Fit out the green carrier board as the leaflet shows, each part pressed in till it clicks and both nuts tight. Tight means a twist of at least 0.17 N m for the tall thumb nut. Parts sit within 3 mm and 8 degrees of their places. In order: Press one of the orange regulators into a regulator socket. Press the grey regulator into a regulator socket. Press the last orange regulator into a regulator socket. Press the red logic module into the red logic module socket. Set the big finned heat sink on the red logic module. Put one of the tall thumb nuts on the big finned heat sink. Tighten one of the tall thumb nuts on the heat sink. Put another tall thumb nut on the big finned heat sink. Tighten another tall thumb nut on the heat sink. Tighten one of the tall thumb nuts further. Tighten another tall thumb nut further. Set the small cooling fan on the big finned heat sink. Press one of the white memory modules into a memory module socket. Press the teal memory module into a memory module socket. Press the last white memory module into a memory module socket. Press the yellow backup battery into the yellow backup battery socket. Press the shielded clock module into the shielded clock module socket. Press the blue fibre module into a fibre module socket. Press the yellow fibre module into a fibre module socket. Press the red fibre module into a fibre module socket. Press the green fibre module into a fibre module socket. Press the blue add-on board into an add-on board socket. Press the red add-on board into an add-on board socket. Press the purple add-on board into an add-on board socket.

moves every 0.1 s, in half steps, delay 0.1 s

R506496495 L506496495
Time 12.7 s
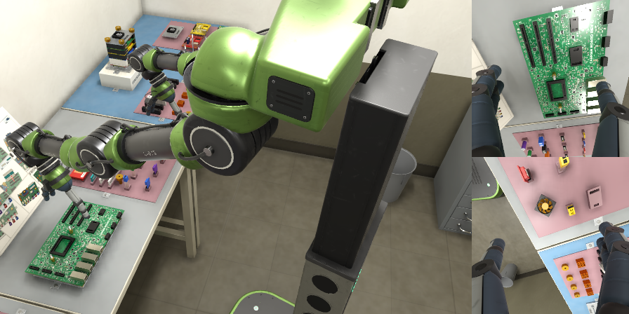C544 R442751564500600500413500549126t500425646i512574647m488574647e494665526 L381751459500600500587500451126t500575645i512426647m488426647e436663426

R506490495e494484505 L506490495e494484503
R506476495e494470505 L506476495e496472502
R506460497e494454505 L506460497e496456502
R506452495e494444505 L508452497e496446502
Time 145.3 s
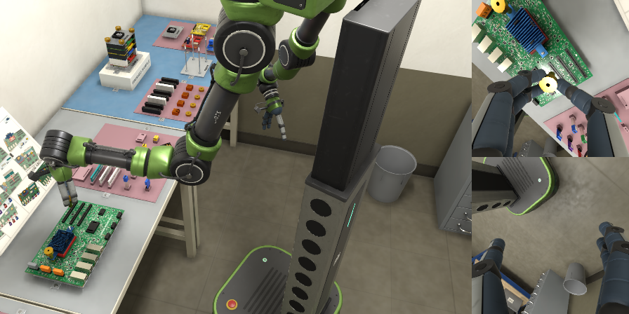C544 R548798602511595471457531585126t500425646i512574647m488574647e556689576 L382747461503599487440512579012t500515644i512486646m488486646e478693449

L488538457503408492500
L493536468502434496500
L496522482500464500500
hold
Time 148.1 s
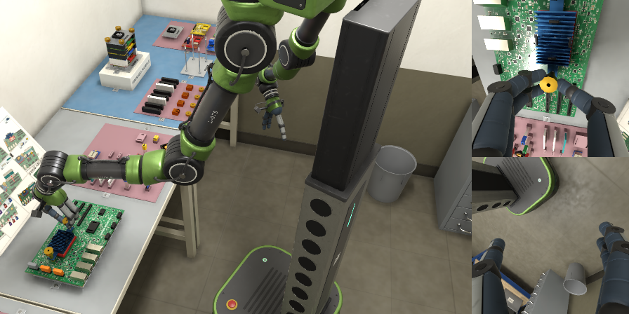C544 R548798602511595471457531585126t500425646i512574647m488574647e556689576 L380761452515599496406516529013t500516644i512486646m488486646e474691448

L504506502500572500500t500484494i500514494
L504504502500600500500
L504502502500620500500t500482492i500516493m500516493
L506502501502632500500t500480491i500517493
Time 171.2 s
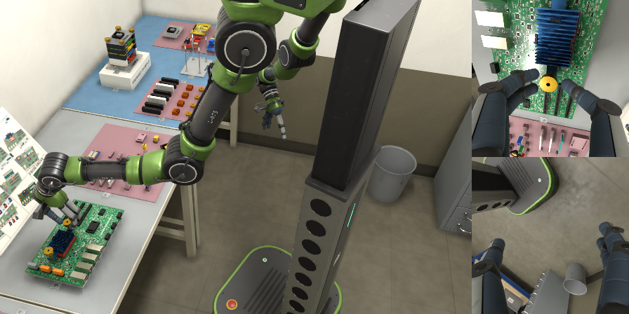C544 R548798602511595471457531585126t500425646i512574647m488574647e556689576 L380763452515599498404515523031t500524645i512477646m488476646e474691448

hold
hold
hold
L504500498
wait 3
L502498498500502500500t500496500i500504500m500504500
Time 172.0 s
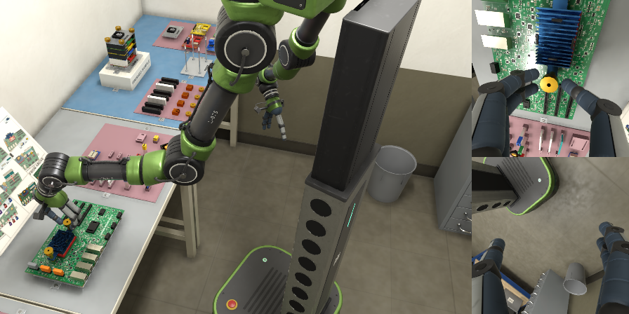C544 R548798602511595471457531585126t500425646i512574647m488574647e556689576 L380763452515599498404515523031t500524645i512477646m488476646e474691448

L502498498500506500500i500505500
L500498500500516500500t500496500m500504500
L500500500500530500500t500496500i500505500m500504500
L502500502500556500500t500496500i500505500m500504500
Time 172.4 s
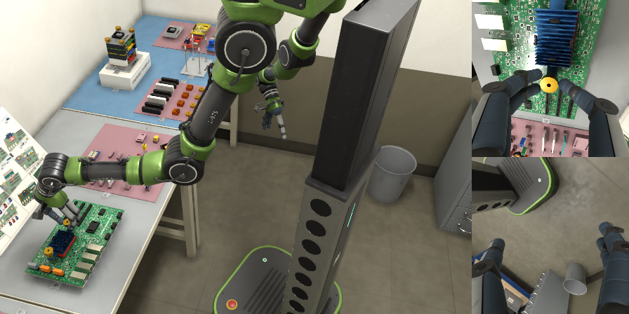C544 R548798602511595471457531585126t500425646i512574647m488574647e556689576 L380763452515599497405516529022t500520645i512481646m488480646e474691448

L504500502500582500500t500496500i500505500m500504500
L506498501500606500500t500501500i500499500m500504500
L506498501500622500500m500504500
L506498501500632500500t500498499i500501499m500499500
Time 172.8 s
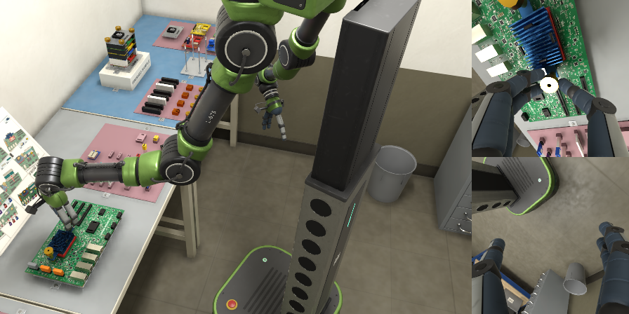C544 R548798602511595471457531585126t500425646i512574647m488574647e556689576 L380763452512599489432516571018t500520646i512483647m488485646e472690447

L504498502502636500500t500487496i500509497m500505498
L504498500502636500500t500478491i500517494m500512495
L504498498502636500500t500474487i500522491m500519492
L504498498500636500500i500522491
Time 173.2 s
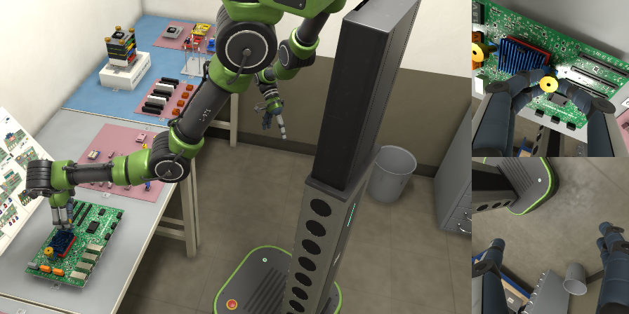C544 R548798602511595471457531585126t500425646i512574647m488574647e556689576 L381763453500599484506516599014t500516645i512484646m488487646e466687446

L504496496500636500500
L504496496500636500500
L504496496500636500500t500477489
L504496496498636500500
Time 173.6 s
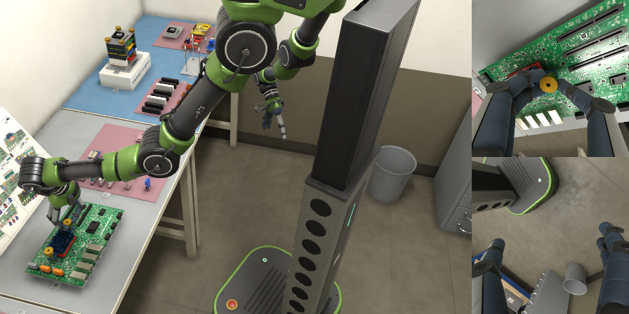C544 R548798602511595471457531585126t500425646i512574647m488574647e556689576 L381763452488599489576516562013t500516644i512484646m488487646e459684447

L501496494498636500500
L501496494498636498500
L501496494498636498500
L500496496498636500500
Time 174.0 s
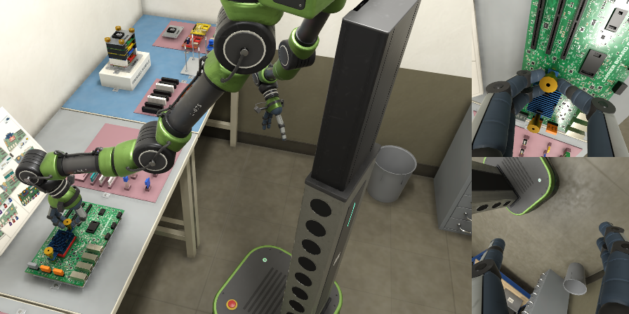C544 R548798602511595471457531585126t500425646i512574647m488574647e556689576 L381763452484599502598516486013t500516644i512484646m488487646e457682449

L500496496498636500500
L500496496498636500500
L500496496498636500500
L500496498498636500500
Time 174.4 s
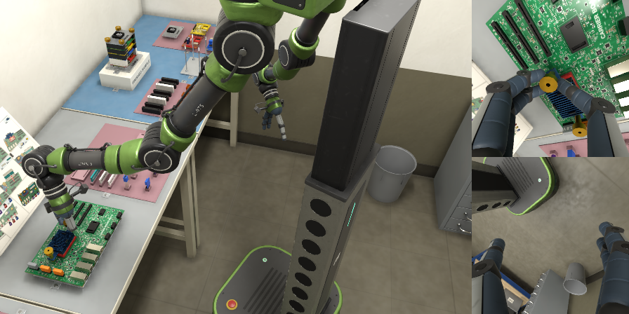C544 R548798602511595471457531585126t500425646i512574647m488574647e556689576 L381763451490599513555516418013t500516644i512484646m488487646e460684451

L500496498500636500500
L500496500500636502500
L500496500500636502500
L500496500500634502500
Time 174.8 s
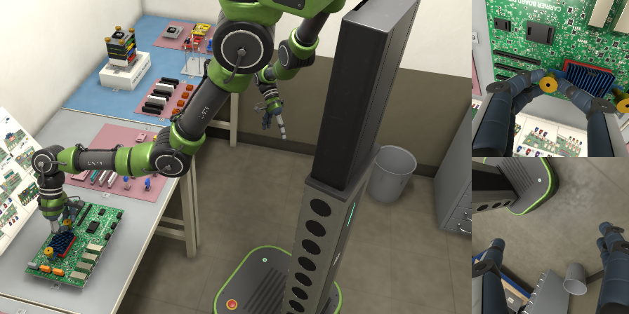C544 R547798602511595471457531585126t500425646i512574647m488574647e556689576 L380763451503599516477516404013t500516644i512485646m488487646e467688451

L500498502500632502500
L500496502500624502500
L502496502500612502500
L502496500500586502500
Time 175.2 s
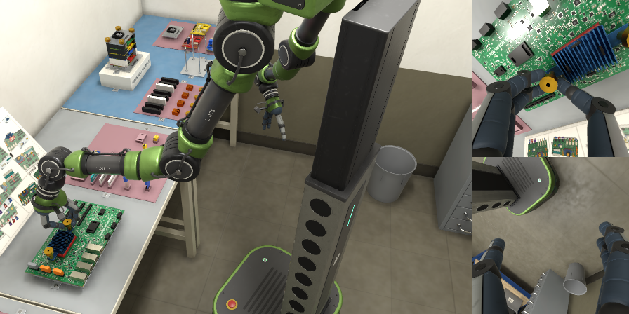C544 R548798602511595471457531585126t500425646i512574647m488574647e556689576 L380763452514599509416516448012t500516644i512485646m488487646e472690450

L502496500502562502500
L502496498502534502500
L502496498502516502500
Lt500478490i500522490
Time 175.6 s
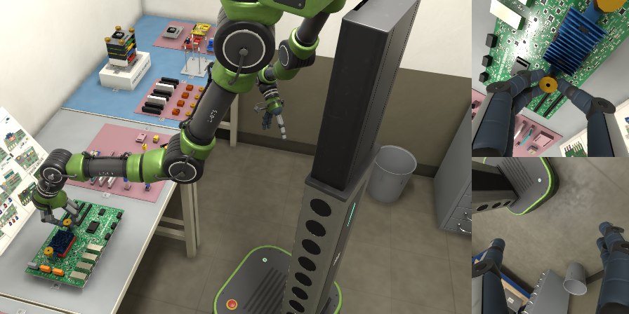C544 R548798602511595470457531585126t500425646i512574647m488574647e556689576 L380763452515599504403515481012t500515644i512485646m488487646e474691449

hold
hold
L502498498500500500500
hold
hold
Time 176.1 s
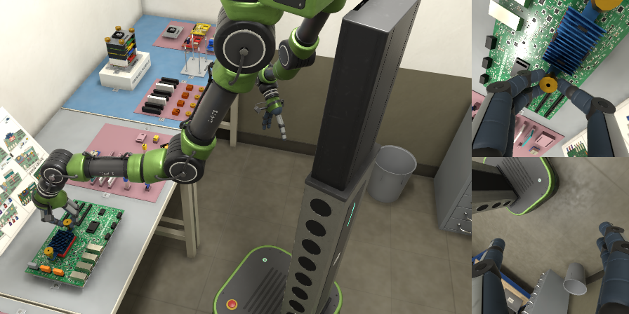C544 R548798602511595470457531585126t500425646i512574647m488574647e556689576 L380763452515599503403515483012t500516644i512485646m488487646e474691449

hold
L502498496502494500500t500486495i500513495m500511496
L502496496504488500500t500498499i500502499m500502499
L502496496504474500500t500501500i500499500m500499500
L503498494502458500500t500502500i500498500m500498500
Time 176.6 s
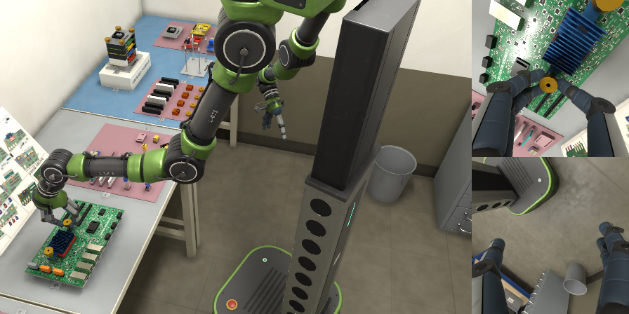C544 R548798602511595470457531584126t500425646i512574647m488574647e556689576 L380763452514599504403515480014t500516645i512484646m488486646e474691449

L504498496502432498500t500503500i500497500m500497500
L504498496502410500500t500505500i500494500m500494500
L504498498502388500500t500507500m500494500
L506498497500374500500t500504501m500495500
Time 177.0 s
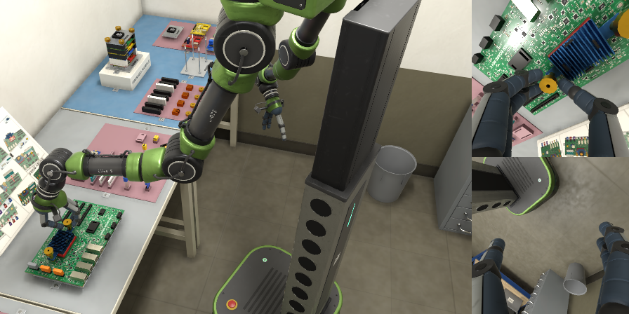C544 R548798602511595471457531584126t500425646i512574647m488574647e556689576 L380763451513599510416516448023t500520645i512480647m488481647e473691450

L506498497500364500500
L506498497498362500500m500499500
L513502493500362496500
L523502492499360494500t500498499
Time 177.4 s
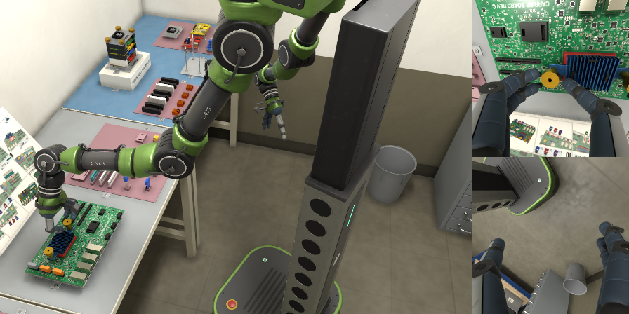C544 R547798602511595470457531585126t500425646i512574647m488574647e556689576 L378762452500599517477516404032t500526646i512477647m488476647e468688451

L536504495501358494500
L522496500500360498500
L508498503502362498500t500502500
L500500504502364498500t500501500
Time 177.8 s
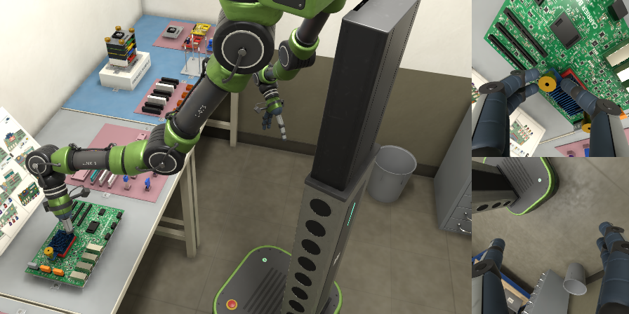C544 R548798601511595471457531584126t500425646i512574647m488574647e556690576 L382763451488599512557517420030t500523645i512477647m488476647e462685451

L498502504502372498500
L500500502500388498500
L504498500500412498500
L506496499502438500500
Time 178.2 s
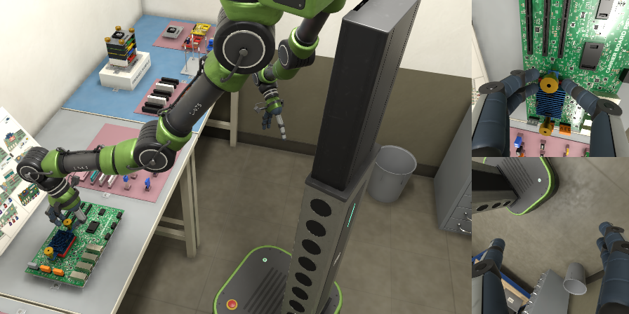C544 R547798602511595471457531585126t500425646i512574647m488574647e556689576 L381763452484599501597516483031t500524645i512477647m488476647e457682450

L504496498502464500500
hold
hold
hold
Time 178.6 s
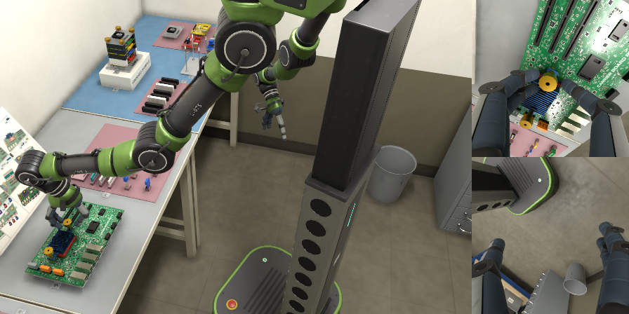C544 R548798601511595471457531585126t500425646i512574647m488574647e556689576 L382763452484599497598516511031t500524645i512477647m488476647e456682449

hold
hold
L504498500
hold
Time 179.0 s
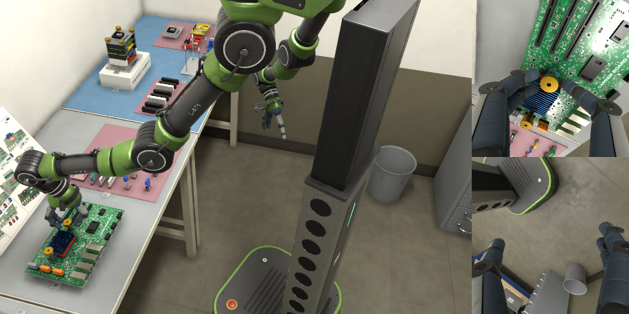C544 R547798602511595471457531585126t500425646i512574647m488574647e556689576 L381763452485599497598516511031t500524645i512477647m488476647e456682449

L504498502
hold
hold
hold
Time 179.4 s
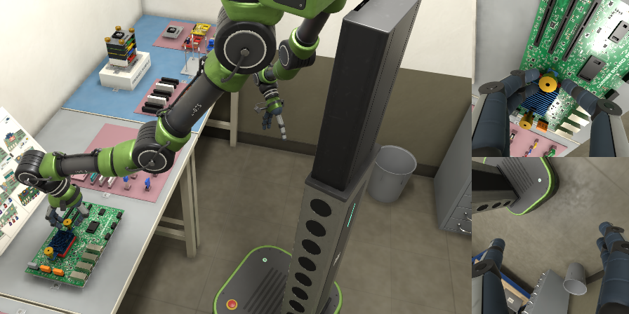C544 R548798602511595471457531585126t500425646i512574647m488574647e556689576 L382763452484599497598516511031t500524645i512477647m488476647e456682449

L502498498500502500500t500497500i500505500m500504500
L502498498500506500500t500496500m500505500
L502498498500516500500t500496500i500505500m500505500
L502498498500532502500t500496501i500505500m500505500
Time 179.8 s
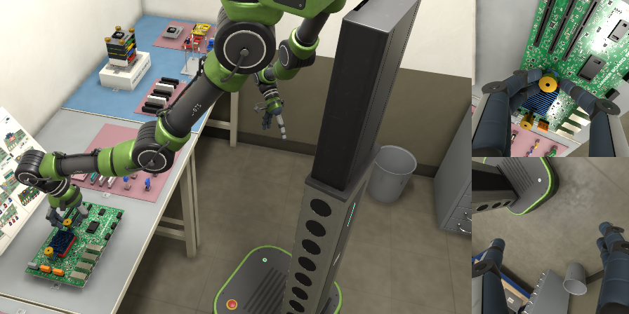C544 R548798602511595471457531585126t500425646i512574647m488574647e556689576 L382763452485599498598516509024t500521645i512481647m488480647e456682449

L502498498500558502500t500496501i500505500m500505500
L502498496500584500500t500495500i500506500m500505500
L500498496498610500500t500499500i500502500m500501500
L500498496498628500500t500490495i500508496m500507497
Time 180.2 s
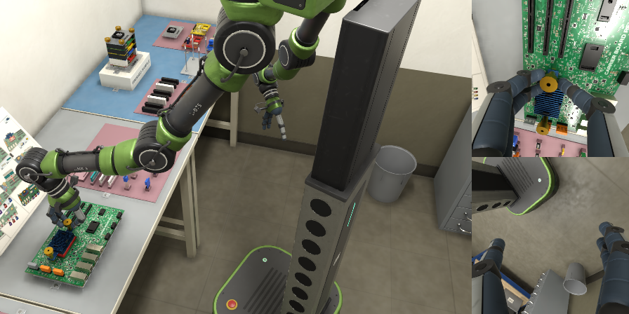C544 R548798602511595471457531585126t500425646i512574647m488574647e556689576 L381763452484599504595516472017t500518646i512484648m488484647e457682450

L500500496498638500500t500480490i500515493m500514494
L500498496500640500500t500473486i500520491m500519492
L498496498500640500500m500518492
L498496498498640500500t500476488i500520491
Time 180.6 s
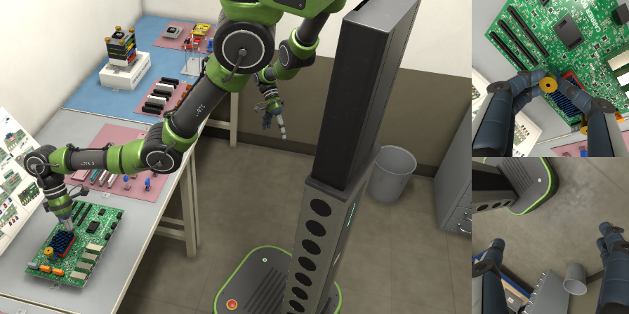C544 R548798602511595471457531585126t500425646i512574647m488574647e556689576 L381763451492599515544517412013t500516644i512485646m488486646e461685451

L498496500498640502500
L498496500498642502500
L498496502500642502500
L500496502500638502500
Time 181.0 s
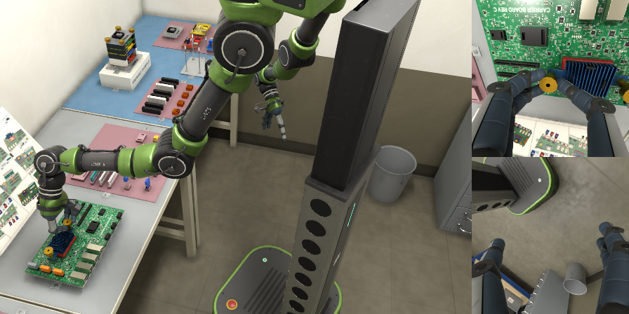C544 R547798602511595471457531585126t500425646i512574647m488574647e556689576 L380763451505599516461516409013t500516644i512485646m488486646e468689451

L500496502500628502500
L500496502500614502500
L500496502500590502500
L502496502500564502500
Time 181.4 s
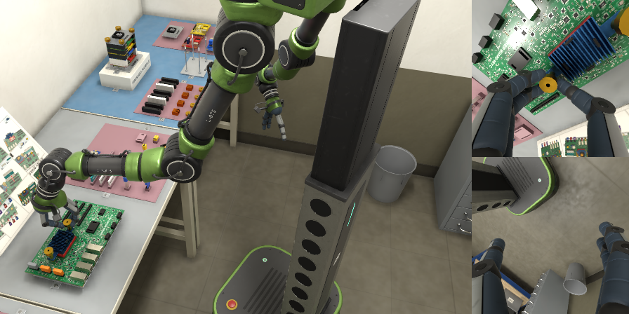C544 R547798602511595471457531585126t500425646i512574647m488574647e556689576 L380763452514599507409516461013t500516644i512485646m488486646e473691450

L502496500500536502500
hold
hold
hold
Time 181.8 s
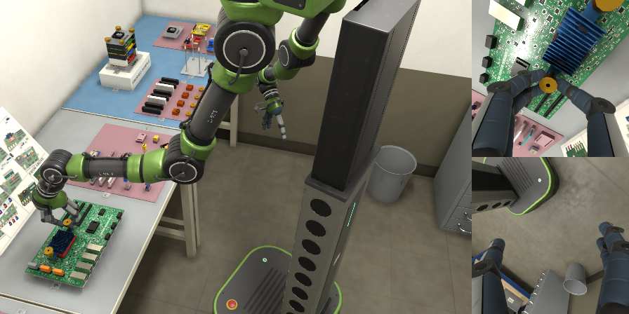C544 R548798602511595471457531585126t500425646i512574647m488574647e556689576 L380763452515599504403515482013t500516644i512485646m488486646e474691449

hold
Lt500488495i500510496m500509496
Lt500499500i500501500m500501500
L502494498t500501500i500499500m500499500
Lt500502500i500498500m500498500
Lt500503499i500497499m500497499
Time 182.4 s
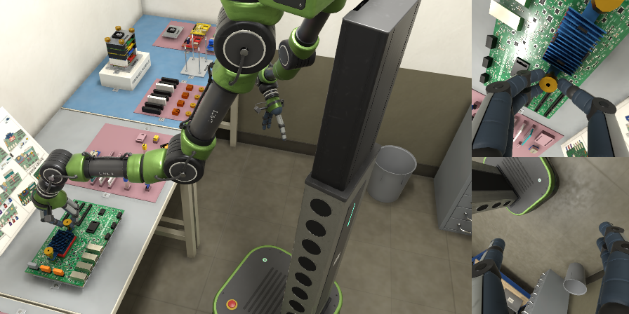C544 R548798602511595471457531585126t500425646i512574647m488574647e556689576 L380763452515599504403515482017t500518645i512483647m488484647e474691449

Lt500506500i500493500m500494500
Lm500493500
Li500496500
Lt500502501m500498500
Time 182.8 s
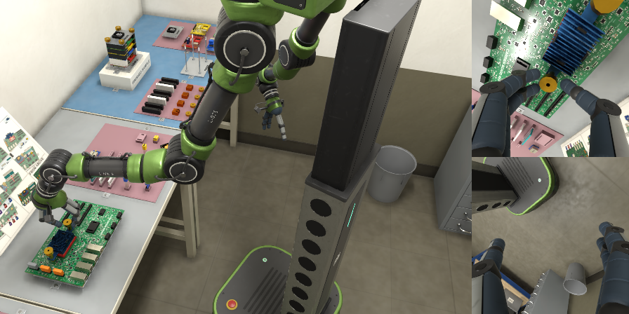C544 R548798602511595471457531585126t500425646i512574647m488574647e556689576 L380763452515599504403515482028t500523645i512477647m488477646e474691449

hold
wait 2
L504488500
L504468500
L495454494500490502500
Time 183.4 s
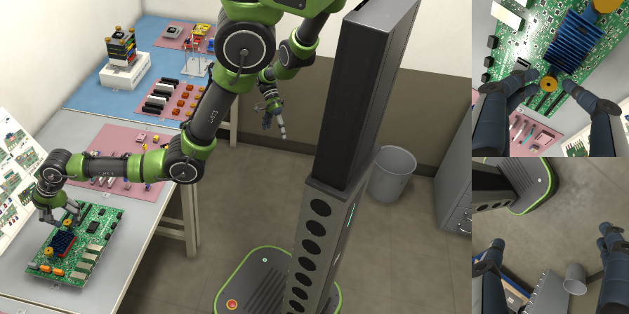C544 R548798602511595471457531585126t500425646i512574647m488574647e556689576 L380762452515599504403515482031t500525645i512477646m488476646e474691449

L482452484501472506500
L459456470504446518500
L434458456507422532500
L411456446514408543500
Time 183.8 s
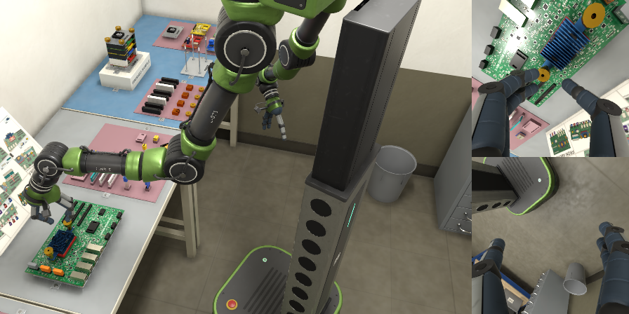C544 R548798602511595471457531585126t500425646i512574647m488574647e556689576 L375754449507599508408510462031t500525645i512477646m488476646e474691449

L400452443519402553500
L400448443527402556500
L405446444534402559500
L417450447543402556500
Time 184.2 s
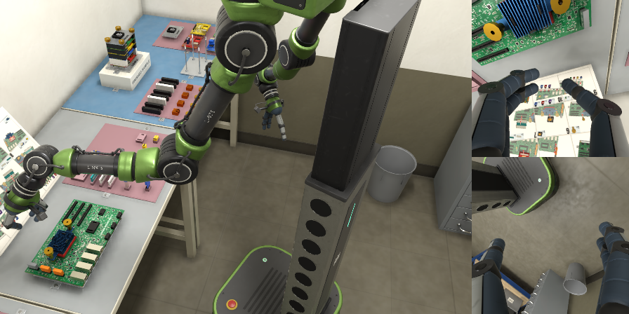C544 R548798602511595471457531585126t500425646i512574647m488574647e556689576 L357746439470594514445495417031t500525646i512477646m488476646e470690447

L429456448551400552500
L447470451560398541500
L470488453567398528500
L497510462569398512500
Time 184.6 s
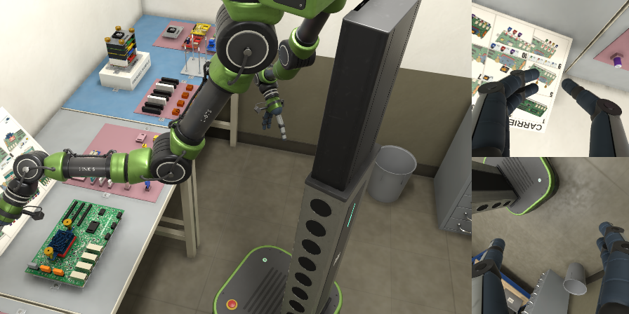C544 R548798602511595471457531585126t500425646i512574647m488574647e556689576 L344739431437576513501518402031t500525646i512477646m488476646e466688445

L525530470570398496500
L553544481568396480500
L575552489565398466500
L592548498558398455500
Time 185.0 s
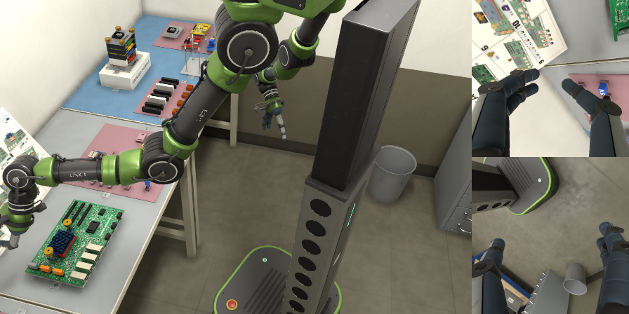C544 R547798602511595471457531585126t500425646i512574647m488574647e556689576 L349744425434575503557552436031t500525646i512477646m488476646e462685443

L603542505551398447500
L603532511543396446500
L596522513535398449500
L577518511526404455500
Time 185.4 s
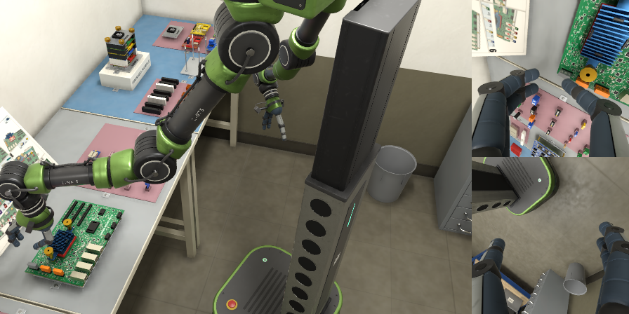C544 R548798602511595471457531585126t500425646i512574647m488574647e556689576 L366752426461592494592539501031t500525646i512477646m488476646e457682441

L553514509519416464500
L531520505510438477500
L514530503505462488500
L506538501502482496500
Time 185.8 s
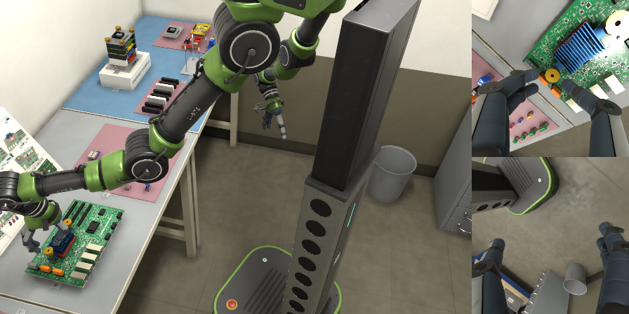C544 R548798602511595471457531585126t500425646i512574647m488574647e556689576 L376756427484598491586518547031t500525646i512477646m488476646e453679438

L502538500
L502530500
L502516500
hold
